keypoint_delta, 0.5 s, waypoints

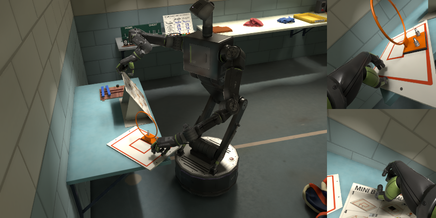R -284 688 1597, -23 95 -21, -97 -25 -5, 17, tips 17 24 106, 17 69 107, 6 44 73, -10 40 65, -21 40 59. L -83 985 1200, -41 91 3, 91 41 -9, 30, tips 15 -25 124, 24 -69 125, 6 -70 125, -10 -40 66, -22 -39 59. Base. Camera 1724, -3 51 86, 100 6 0

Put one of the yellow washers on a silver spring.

R454482605488500514497501517t500500500i500500500m500500501r500500500l500500500 L502509501513505500488494502t499513501i500500500m500500500r500500500l500500500 B500500500
